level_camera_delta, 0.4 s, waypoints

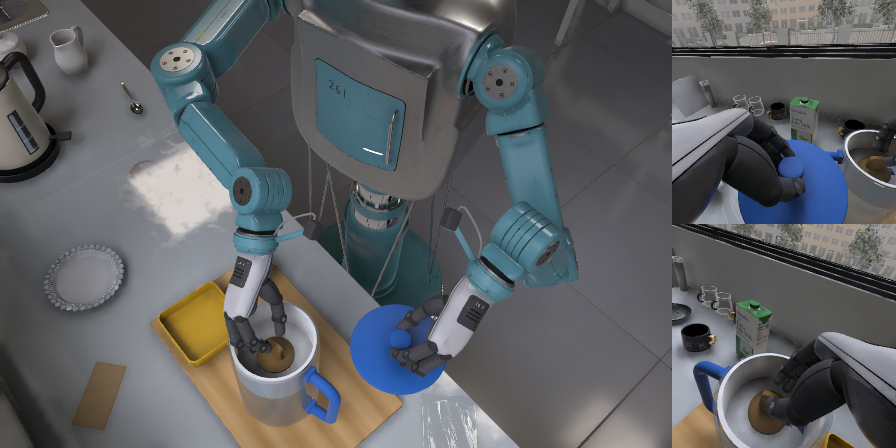R -76 845 401, 36 89 -29, -63 0 -77, 18, tips 15 31 124, 21 64 125, 4 65 125. L 113 778 365, -57 81 14, 20 -3 98, 23, tips 15 -26 124, 22 -65 125, 4 -62 125. Camera 1860, 2 81 59, 100 -3 0

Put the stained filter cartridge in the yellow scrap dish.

R504523496500500500491t500503500i500494500m500493500 L500500500500500500485t503481495i499513496m500505498
